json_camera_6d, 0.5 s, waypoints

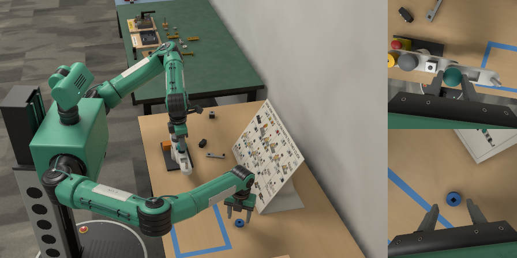R 172 338 1693, 1 80 60, 95 18 -26, 60. L -50 61 1827, 8 78 63, 21 60 -77, 39. Base. Camera 1325, -1 -80 -60
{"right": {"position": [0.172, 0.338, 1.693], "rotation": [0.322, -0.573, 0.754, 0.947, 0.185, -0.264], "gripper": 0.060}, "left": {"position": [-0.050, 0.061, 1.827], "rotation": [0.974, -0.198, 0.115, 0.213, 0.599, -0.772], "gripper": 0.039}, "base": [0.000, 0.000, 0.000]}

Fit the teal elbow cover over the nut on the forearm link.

{"right": {"position": [0.171, 0.338, 1.692], "rotation": [0.322, -0.573, 0.754, 0.947, 0.184, -0.264], "gripper": 0.060}, "left": {"position": [-0.053, 0.067, 1.828], "rotation": [0.942, -0.335, -0.008, 0.212, 0.614, -0.761], "gripper": 0.000}, "base": [0.000, 0.000, 0.000]}
